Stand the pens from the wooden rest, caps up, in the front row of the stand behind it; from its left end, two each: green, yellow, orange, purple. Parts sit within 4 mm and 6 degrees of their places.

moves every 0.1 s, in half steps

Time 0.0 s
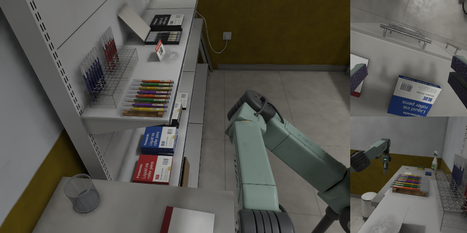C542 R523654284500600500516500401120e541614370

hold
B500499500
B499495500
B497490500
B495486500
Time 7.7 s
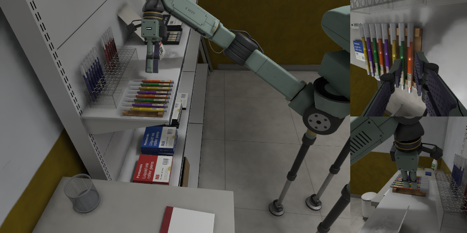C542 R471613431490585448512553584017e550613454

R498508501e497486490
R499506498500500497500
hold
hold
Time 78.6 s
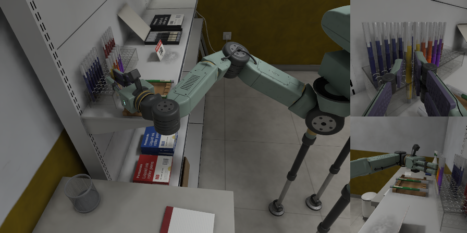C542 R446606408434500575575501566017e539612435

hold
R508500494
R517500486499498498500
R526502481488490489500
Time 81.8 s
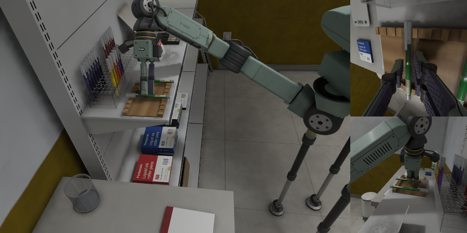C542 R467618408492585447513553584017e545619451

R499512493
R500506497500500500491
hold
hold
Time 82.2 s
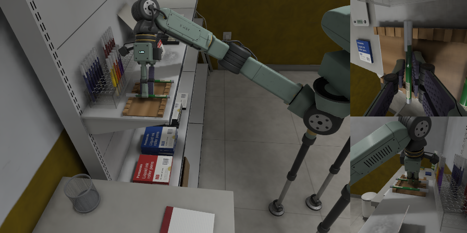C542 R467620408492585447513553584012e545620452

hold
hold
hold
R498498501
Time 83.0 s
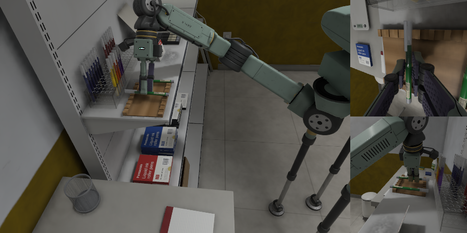C542 R467615408486587452513550586011e546618452

R498456507526520525500
R498456510530526530500
R495456507531526532500
R494456505531526532500
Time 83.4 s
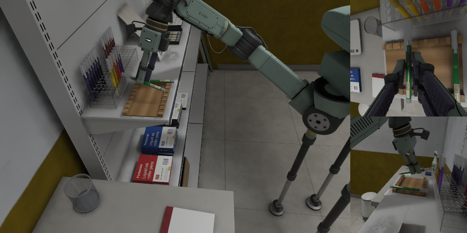C542 R466606410459588477521533592011e553609455

R490458503531526532500e527466501
R486460501531526532500e509482495
R482464499532528533500e493492488
R480466498532528533500e495490484
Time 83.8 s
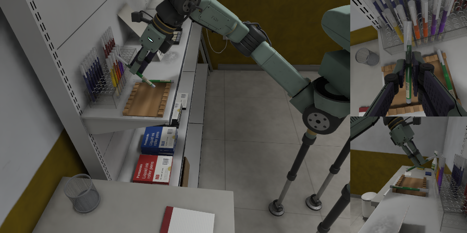C542 R463597410437577508533518592010e556604454

R478468495532526533500e487492477
R475470495532526533500e476502470
R474476493531526532500e474504467
R472480491532528533500e471504464
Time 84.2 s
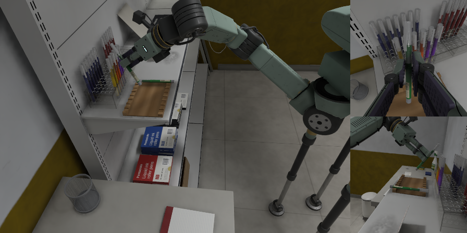C542 R457591409425555537548507587010e552603448

R476482489532528533500e471502461
R476488486532528533500e477496459
R476492486531526532500e482490455
R477494485532526530500e481490451
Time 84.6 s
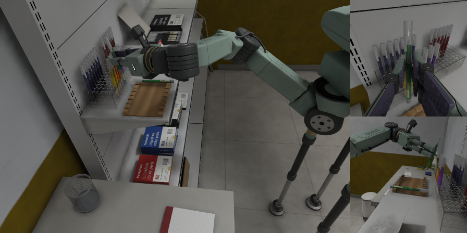C542 R452588406426524563565501576010e547602439

R479500486530526530500
R479504486525522528500
R474508490518514519500
R475510497508506507500
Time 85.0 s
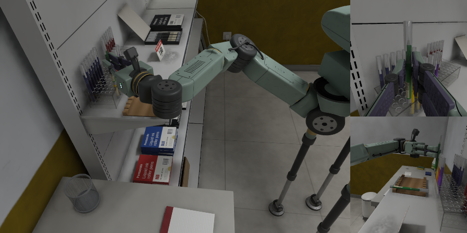C542 R447590403434500575575501566010e542603429

R483510501
R491510502
hold
hold
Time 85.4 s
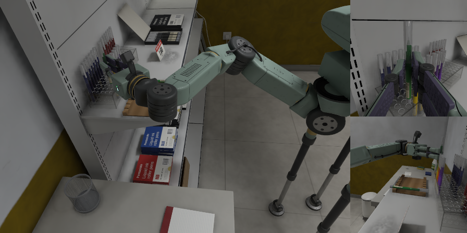C542 R445591404434500575575501566010e541604428

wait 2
R500504500
R500508500
R500510500
R500510500
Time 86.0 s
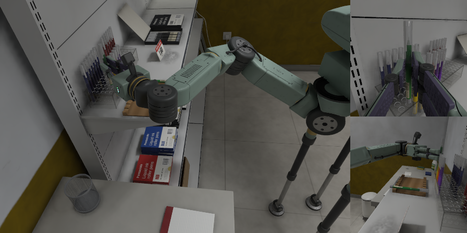C542 R445592404434500575575501566010e540605428

R500510500
R500510500
R500510500
R501512502
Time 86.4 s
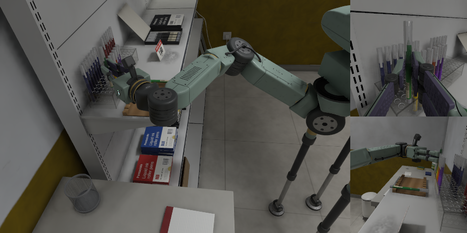C542 R445595404434500575575501566010e540606429

R501512502
R500512500
R500512500
R500512500
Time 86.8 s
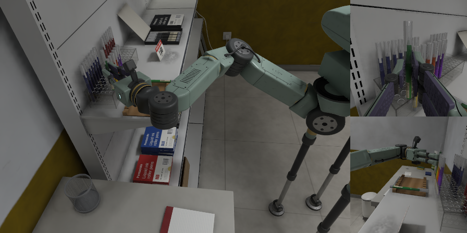C542 R445597404434500575575501566010e540607429

R500510500
R500510500
R500512500
R500512500
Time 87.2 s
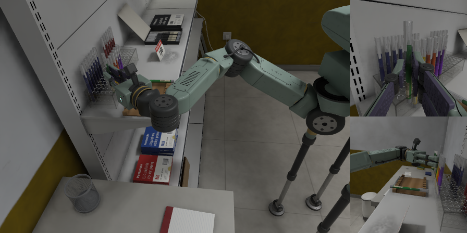C542 R445600404434500575575501566010e539608430

R500512500
R500512500
R500512500
R500510500
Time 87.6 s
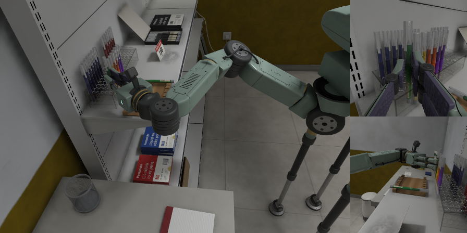C542 R445602404434500575575501566010e539609430

R500510500
R500512500
R500512500
R500510500
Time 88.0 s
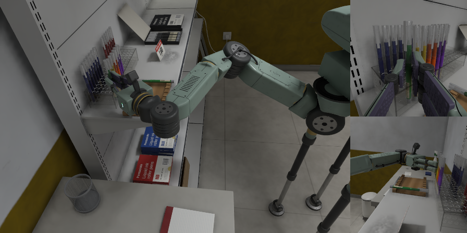C542 R445605404434500575575501566010e539610431

R500508500
hold
R500502500
R500500500
hold
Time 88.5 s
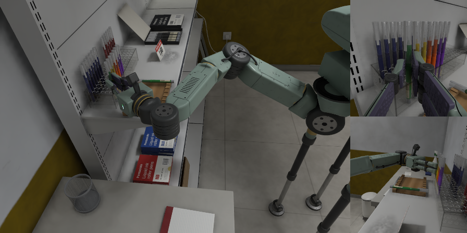C542 R445606404434501575575501566010e538611431

hold
R500500500501500502510
R500500500501500502506
R500500500500500500500
hold
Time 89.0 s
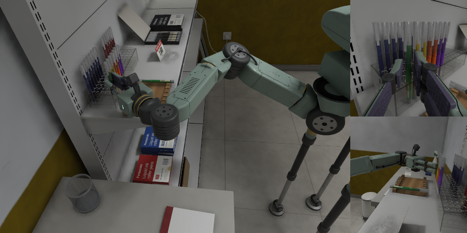C542 R445606404434500575575501566017e538611431

R505500496
R514500491
R524502491494494492500
R533506496482484481500
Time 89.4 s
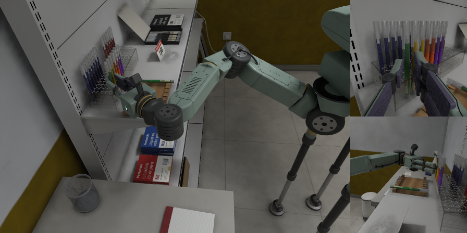C542 R448606402432503574574501568017e539610432

R537506504473478473500
R533506512470476470500
R529506520469474468500
R527506524468474467500
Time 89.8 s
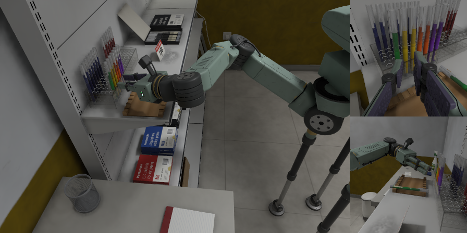C542 R455608404424533556560502580017e545610446

R528506529468474467500
R527506530469474468500
R525506534469474468500
R525506537469474468500
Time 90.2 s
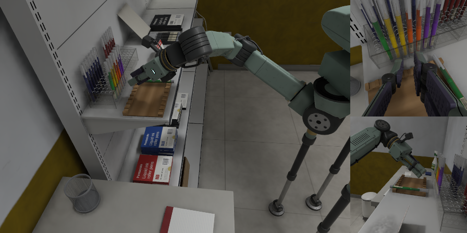C542 R461609410426558534546508588017e551616457

R523506538468474467500
R520508538468474467500e515516524
R517508537469474468500e516504520
R517506537469474468500e517494515
